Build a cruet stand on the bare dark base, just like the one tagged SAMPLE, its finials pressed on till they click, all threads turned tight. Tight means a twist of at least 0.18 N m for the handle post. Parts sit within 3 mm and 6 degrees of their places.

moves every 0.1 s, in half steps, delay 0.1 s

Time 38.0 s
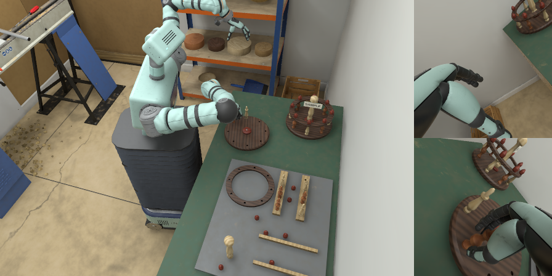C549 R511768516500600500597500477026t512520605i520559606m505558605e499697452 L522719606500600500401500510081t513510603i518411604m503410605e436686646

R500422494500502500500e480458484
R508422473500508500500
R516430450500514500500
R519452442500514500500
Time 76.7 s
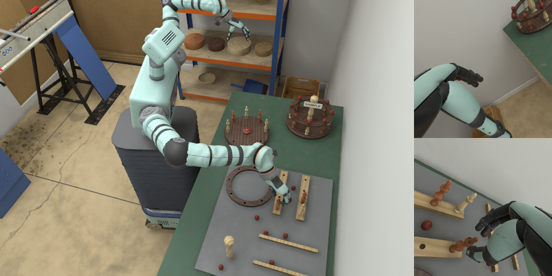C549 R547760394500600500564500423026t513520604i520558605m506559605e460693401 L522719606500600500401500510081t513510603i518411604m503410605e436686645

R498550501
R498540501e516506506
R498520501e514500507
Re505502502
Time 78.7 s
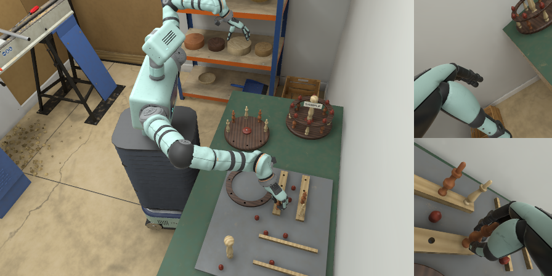C549 R547769394500600500564500423011t513528604i520554605m505549605e463695401 L522719605500600500401500510081t513510603i518411604m503410605e436686645

R497474499
R497474499
R498482501
hold
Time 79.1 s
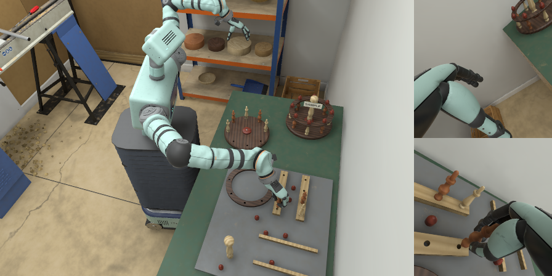C549 R547765394500600500564500423011t513527604i520553605m505549605e462694401 L522719605500600500401500510081t513510603i518411604m503410605e436686645

hold
hold
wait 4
R493484509
R488470523500498500500
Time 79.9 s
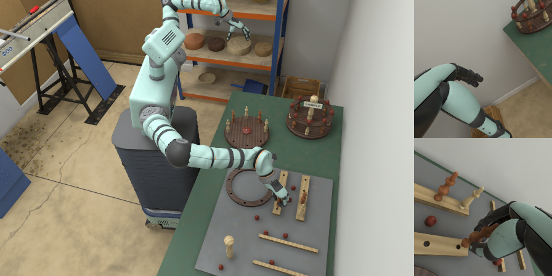C549 R546764395500600500564500423011t513527604i520553605m505549605e461694401 L522719605500600500401500510081t513510603i518411604m503410605e436686645

R478466546
R467472570500498500500
R462480590500496500500
R459488598501496502500t501510497i499494498m500497499e501474513
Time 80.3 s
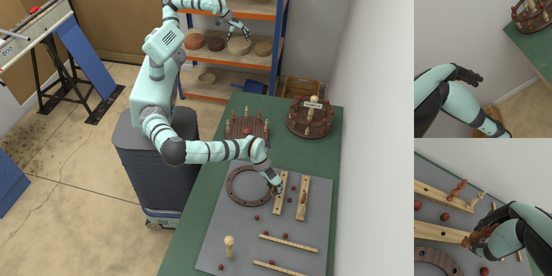C549 R540758409501600499565499424011t513527604i520553605m505549605e458690401 L522719605500600500401500510081t513510603i518411604m503410605e436686645

R457494599501496502500t501511497i499493499m500496499
R458496600501496502500t501512496i499493498
R458498600501496502500i499492498
R458500600503496501500
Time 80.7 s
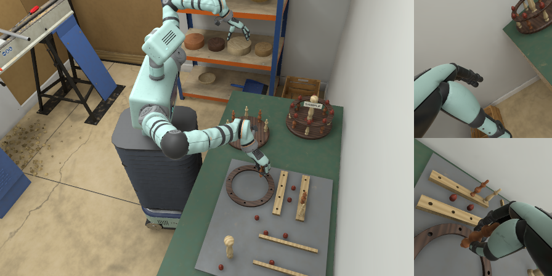C549 R531757430500600499568499426010t513528604i520553605m505548605e460685405 L522719606500600500401500510081t513510603i518411604m503410605e436686646

R458500600503496501500t501510497
R456500601501496502500
R456500601501496502500m500498499
R458502600501494502500t501509498i498493498
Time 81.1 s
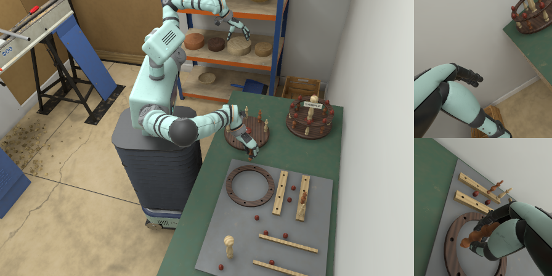C549 R522758452500600499570499429010t512528604i520553605m505548605e468679414 L522719606500600500401500510081t513510603i518411604m503410605e436686646

R457504599t501508498
R457508599503496501500t501507498i499494498m501499499
R458512596503496501500t501506498i499495498m501500500
R460520591t501505498e542476604
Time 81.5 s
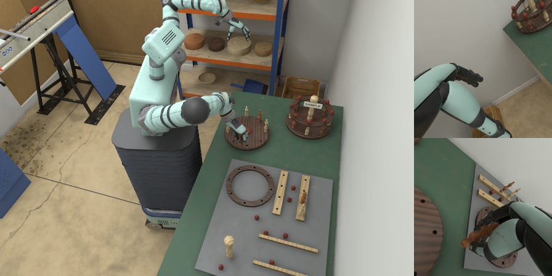C549 R513760473500600499572499431010t513528604i520554605m505548605e478672433 L522719606500600500401500510081t513510603i518411604m503410605e436686646

R469528570t501504499e524466618
R479532543t501507498i499493498e498454624
R488520518t501511497i499492498m500497499e489468583
Re495490528
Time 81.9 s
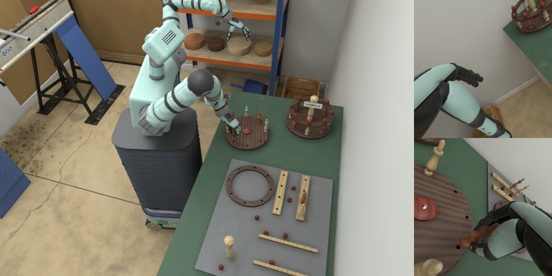C549 R509766484500600499572500431010t512528604i520553605m506548605e480664456 L522719606500600500401500510081t513510603i518411604m503410605e436686645

Rt501510497
Rt501506498i499494498m499500500
R499498498500498500500t501505499i499495499m500501500
Rt501504499
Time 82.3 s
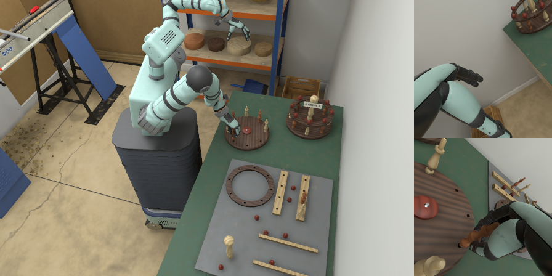C549 R509766484500600500573500431010t512528604i520554605m505548605e480664457 L522719605500600500401500510081t513510603i518411604m503410605e436686646

R497500499
R498504494t502503499e498498512
R498508494e497494523
R498508496e495494530
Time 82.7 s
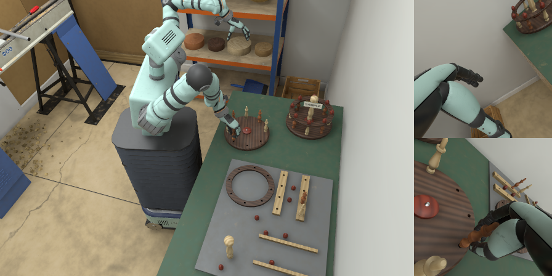C549 R509768484500600500573500432012t513527604i520553605m506549605e479663459 L522719606500600500401500510081t513510603i518411604m503410605e436686646

R497508499t501505499e494492537
R496508500t501506498e489490546
R495510498t501507498i499495498m500499500e486488554
R495510498t501508498i499494498e483490562
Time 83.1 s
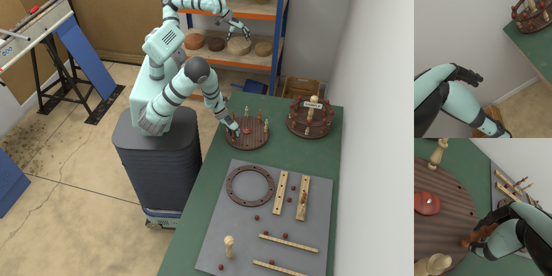C549 R508771483500600500573500432011t513527604i520553605m506549605e477661469 L522719606500600500401500510081t513510603i518411604m503410605e436686646

R495506498m500498500e484494550
Rt501509498i499493498e493498525
hold
Rt502509497m499498499
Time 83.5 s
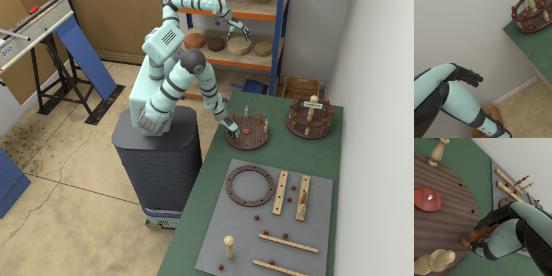C549 R508771483500600500573500431010t513528604i520553605m506548605e474660476 L522719606500600500401500510081t513510603i518411604m503410605e436686646

Rt502508498i499494498
Rt501504499i500497499m500499499
Rt500499500i500499500m501500500
Ri500501500m501502500
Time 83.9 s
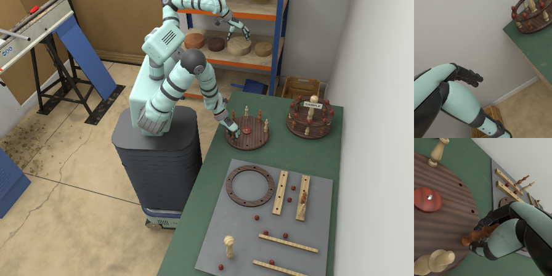C549 R508771483500600500573500431011t512528604i520554605m505548605e474660476 L522719606500600500401500510081t513510603i518411604m503410605e436686646

Rt500498500i500501500m500503501
Rt500498500i500502500m500503501
Rt500497500i500503500m500503500
Rt500495500i500506500m500509500
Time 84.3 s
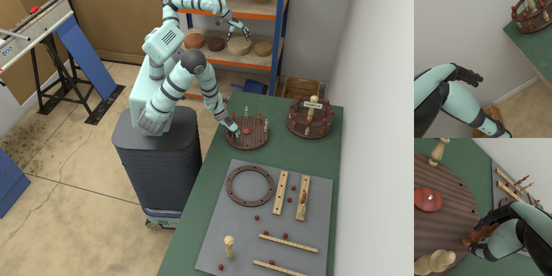C549 R508772483500600500573500431015t512525604i520556605m506551606e474660476 L522719606500600500401500510081t513510603i518411604m503410605e436686646

Ri500503500
Ri500501500m500506500
hold
R499486498t501499500e496496486
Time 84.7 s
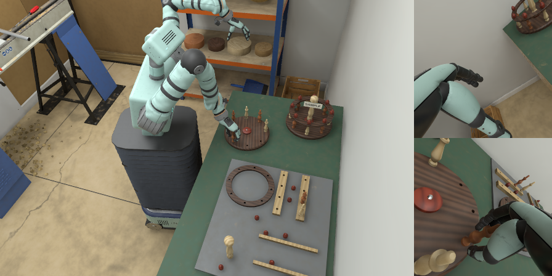C549 R508772483500600500573500431025t512521604i520559605m506559605e474660476 L522719606500600500401500510081t513510603i518411604m503410605e436686646

R499464498e487484464
R497444499e480478441
R497428497e473476425
R506424484e476486406
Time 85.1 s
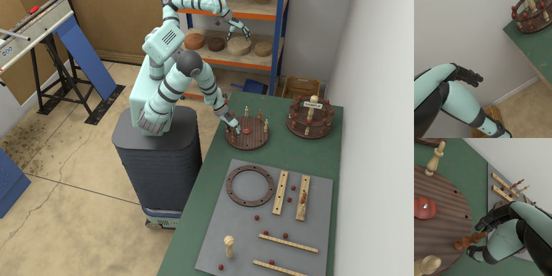C549 R508761484500600500573500432026t513521604i520559605m506559605e469655464 L522719606500600500401500510081t513510603i518411604m503410605e436686646

R524424464e483504383
R540436442e493528370
R553458425e502550371
R562474415e505564383
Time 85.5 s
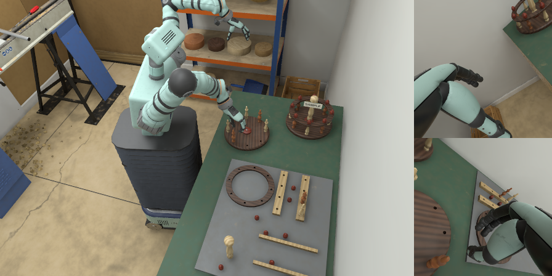C549 R515748475500600500573500432026t513520604i520559605m506559605e467657443 L522719606500600500401500510081t513510603i518411604m503410605e436686646

R565482412e500558407
R564486410
R562490411
R563494413
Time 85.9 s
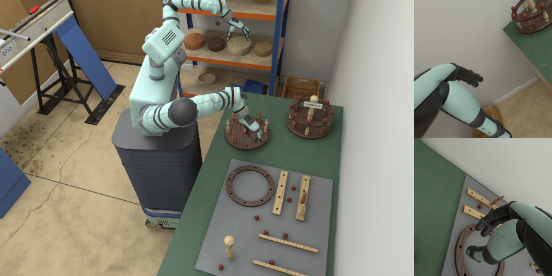C549 R531745454499600500573501432026t513520604i520559605m506559605e466671420 L522719606500600500401500510081t513510603i518411604m503410605e436686645

R565496412
R564500410
R564502410
R565502412
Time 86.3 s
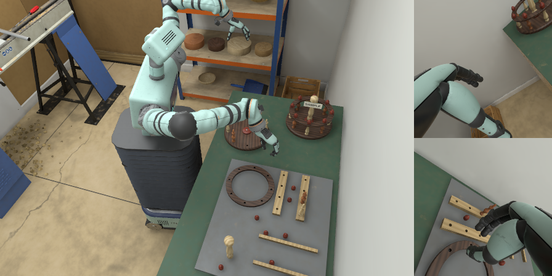C549 R546745435499600500573501432026t513520604i520559605m506559605e467679413 L522719606500600500401500510081t513510603i518411604m503410605e436686646

R565502412
R563504413
R563508413
R564514414
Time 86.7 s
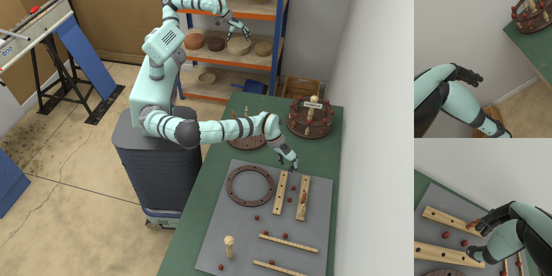C549 R560746416499600501573501432026t513520604i520559605m506559605e472686412 L522719606500600500401500510081t513510603i518411604m503410605e436686645

R563522417
R551530431
R534538453
R518532475
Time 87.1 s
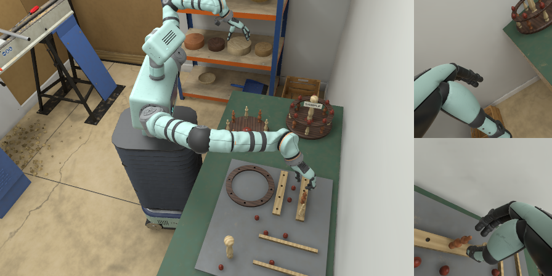C549 R571753401499600501573501432026t513520604i520559605m506559605e480696414 L523719605500600500401500510081t513510603i518411604m503410605e435686645

R505514491
hold
hold
hold
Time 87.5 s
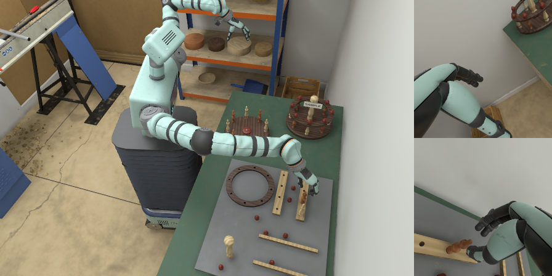C549 R572755400500600500573500432026t513520604i520559605m506559605e481697414 L522719606500600500401500510081t513510603i518411604m503410605e435686645

R500516500e510504509
R501534497499500498500
R499548498
R497556499
